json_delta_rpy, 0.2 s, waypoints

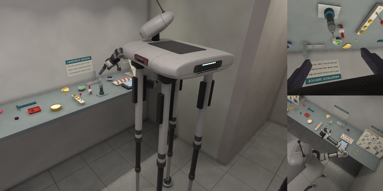R 603 193 1080, 56 38 -73, -56 83 0, 110. Base. Camera -812 691 1595, 76 -47 -45, -52 -85 1

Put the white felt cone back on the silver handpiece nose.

{"done": true}
